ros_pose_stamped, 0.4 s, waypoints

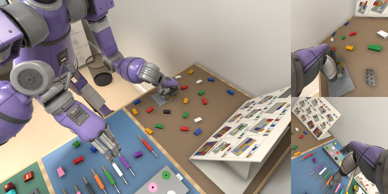R 417 -207 225, 0 0 -100, 100 0 0, 96, tips 15 -12 123, 21 106 124, 4 106 125, -13 107 122. L 441 211 7, 2 0 -100, -43 -90 -1, 1, tips 17 -35 104, 19 -60 105, 6 -44 74, -10 -40 66. Base. Camera 658 -331 655, -37 55 -75, 85 52 -4
right_pose: {position: {x: 0.4172, y: -0.2068, z: 0.2255}, orientation: {x: 0.707, y: 0.707, z: 0.001, w: 0.000}}
right_gripper: {position: 0.0960}
right_thumb: {thumb_x: 0.0149, thumb_y: -0.0120, thumb_z: 0.1231}
right_index: {index_x: 0.0211, index_y: 0.1056, index_z: 0.1242}
right_middle: {middle_x: 0.0039, middle_y: 0.1063, middle_z: 0.1253}
right_ring: {ring_x: -0.0126, ring_y: 0.1067, ring_z: 0.1216}
left_pose: {position: {x: 0.4410, y: 0.2108, z: 0.0070}, orientation: {x: -0.975, y: 0.220, z: -0.008, w: 0.003}}
left_gripper: {position: 0.0015}
left_thumb: {thumb_x: 0.0174, thumb_y: -0.0352, thumb_z: 0.1036}
left_index: {index_x: 0.0186, index_y: -0.0598, index_z: 0.1047}
left_middle: {middle_x: 0.0064, middle_y: -0.0436, middle_z: 0.0743}
left_ring: {ring_x: -0.0100, ring_y: -0.0402, ring_z: 0.0660}
base: {forward: 0.0000, left: 0.0000, turn_left: 0.000}

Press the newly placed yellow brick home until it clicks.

right_pose: {position: {x: 0.4186, y: -0.2059, z: 0.2251}, orientation: {x: 0.707, y: 0.707, z: 0.000, w: 0.000}}
left_pose: {position: {x: 0.4386, y: 0.2112, z: -0.0087}, orientation: {x: -0.975, y: 0.221, z: 0.000, w: 0.000}}
left_gripper: {position: 0.0000}
left_thumb: {thumb_x: 0.0184, thumb_y: -0.0397, thumb_z: 0.1041}
left_index: {index_x: 0.0186, index_y: -0.0568, index_z: 0.1057}
left_middle: {middle_x: 0.0064, middle_y: -0.0437, middle_z: 0.0701}
left_ring: {ring_x: -0.0100, ring_y: -0.0403, ring_z: 0.0619}
base: {forward: -0.0001, left: 0.0003, turn_left: 0.000}
